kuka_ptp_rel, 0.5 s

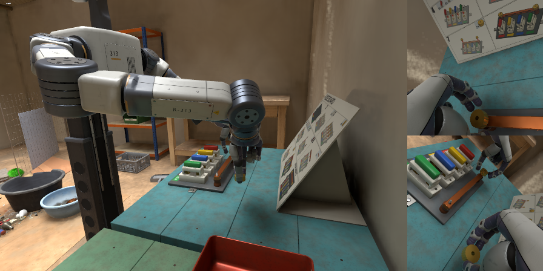R joints 72 33 -80 62 113 -74 -81, 607 -165 892, 1 0 -100, -19 98 -1, 21, tips 15 28 124, 24 64 125, 7 65 125, -10 42 56, -22 41 51. L joints 43 27 -65 110 13 -107 91, 511 112 863, -1 0 -100, -85 -52 0, 37, tips 15 -21 125, 23 -72 125, 6 -73 126, -10 -40 66, -21 -40 59. Torso joints 724. Base. Camera 734 -684 1138, -38 89 -25, 92 38 -5

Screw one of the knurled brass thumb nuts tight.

R: PTP_REL {A1 2.86, A2 -11.61, A3 -5.60, A4 -4.33, A5 -3.06, A6 -23.45, A7 -34.93}
R: GRIP(6.2)
R: SET_ring({ring_x 0.0, ring_y 1.7, ring_z -0.4})
L: PTP_REL {A1 -0.09, A2 -0.02, A3 -0.10, A4 -0.12, A5 -0.12, A6 0.15, A7 0.06}
L: GRIP(36.7)
SET_torso({t1 1.4})
